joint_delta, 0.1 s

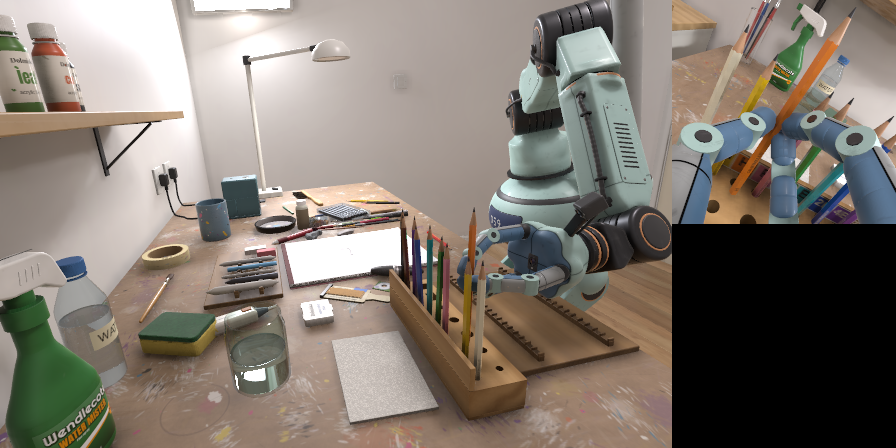R joints -62 60 85 54 -79 60, 454 546 128, 99 14 0, 14 -99 0, 4, tips 0 -15 149, 7 3 146, -7 3 146. Torso joints 194. Base. Camera 669 903 328, -16 -94 -30, -98 19 -7

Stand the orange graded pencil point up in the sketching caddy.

R504503494497504498496t500510496i494492495m506492495 B500500500
